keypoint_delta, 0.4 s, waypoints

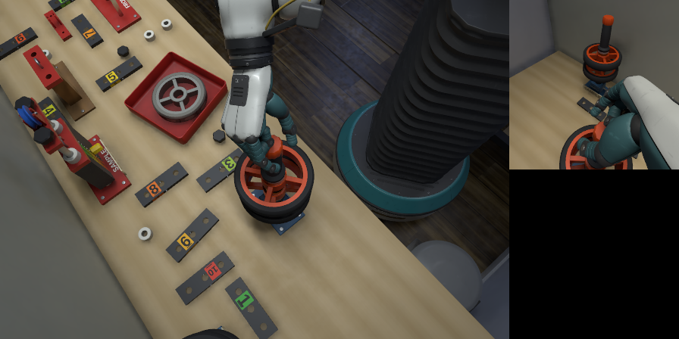R 4 488 216, 44 86 -27, -52 0 -85, 20, tips 16 22 124, 15 72 125, 6 43 74, -10 40 66, -22 39 59. Base. Camera 1626, -7 93 36, 100 8 0

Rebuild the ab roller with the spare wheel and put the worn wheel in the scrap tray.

R500499519503501503498501496t499499500i500499500m500500499r500500500l500500500 B500500500
